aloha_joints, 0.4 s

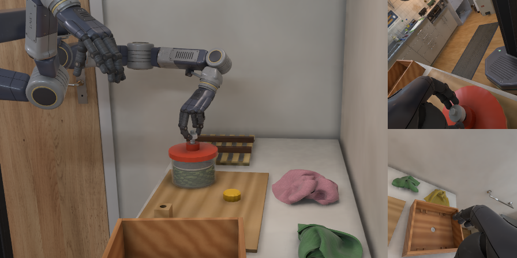R joints -32 89 26 77 -44 -116 -15, 564 -111 444, 0 0 -100, 100 0 0, 96, tips 15 -12 123, 21 106 124, 4 106 125, -13 107 122, -28 104 102. L joints 61 84 -87 56 118 -99 -103, 476 380 166, 0 1 -100, 18 98 1, 29, tips 15 -24 124, 24 -68 126, 6 -69 125, -10 -43 56, -22 -42 50. Torso joints 591. Base. Camera 1324 -930 639, -52 81 -28, 85 53 -3
[1.064, 1.461, -1.511, 0.981, 2.064, -1.720, -1.793, 0.31, 0.015, -0.024, 0.124, 0.024, -0.068, 0.126, 0.006, -0.069, 0.125, -0.010, -0.043, 0.056, -0.022, -0.042, 0.050, -0.551, 1.552, 0.456, 1.335, -0.774, -2.016, -0.264, 1.00, 0.015, -0.012, 0.123, 0.021, 0.106, 0.124, 0.004, 0.106, 0.125, -0.013, 0.107, 0.122, -0.028, 0.104, 0.102, 0.591, 0.000, 0.000, 0.000]

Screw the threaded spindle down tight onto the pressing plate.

[1.389, 1.411, -1.516, 1.426, 1.916, -1.201, -0.962, 0.41, 0.015, -0.020, 0.124, 0.024, -0.074, 0.126, 0.006, -0.074, 0.125, -0.010, -0.041, 0.064, -0.021, -0.040, 0.056, -0.550, 1.550, 0.457, 1.338, -0.773, -2.015, -0.265, 1.00, 0.015, -0.012, 0.123, 0.021, 0.106, 0.124, 0.004, 0.106, 0.125, -0.013, 0.107, 0.122, -0.028, 0.104, 0.102, 0.592, 0.000, 0.000, 0.001]
